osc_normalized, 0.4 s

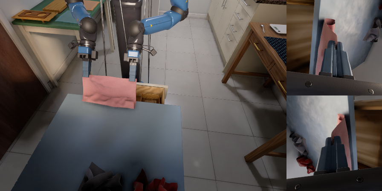R 375 -119 225, 68 1 -73, -73 0 -68, 2. L 375 102 228, 69 1 -72, 72 0 69, 2. Base. Camera 892 199 727, -65 -5 -76, -11 99 3

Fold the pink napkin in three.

[-0.104, 0.002, 0.405, -0.001, 0.251, 0.000, 0.93, -0.104, -0.001, 0.407, -0.006, 0.245, -0.001, 0.94, 0.000, 0.000, 0.000]
